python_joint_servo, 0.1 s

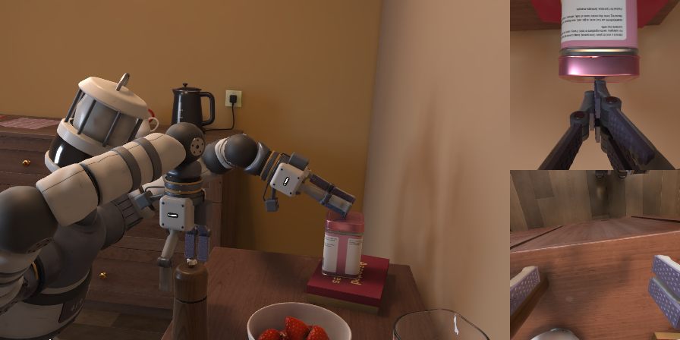R joints 170 30 81 92 -49 -103 64, 388 -121 925, 0 0 -100, 0 100 0, 120. L joints 156 25 88 89 57 78 -109, 634 101 1018, 92 6 -39, -6 100 0, 0. Torso joints 264. Camera 715 -881 1317, -25 94 -24, 96 27 4
right.servo_j([2.960, 0.526, 1.410, 1.608, -0.861, -1.795, 1.109])
right.gripper.move(0.120)
left.servo_j([2.724, 0.437, 1.544, 1.561, 0.993, 1.356, -1.901])
left.gripper.move(0.000)
torso.move(0.264)

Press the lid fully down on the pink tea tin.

right.servo_j([2.958, 0.524, 1.410, 1.604, -0.862, -1.796, 1.106])
left.servo_j([2.707, 0.445, 1.530, 1.586, 0.981, 1.352, -1.878])
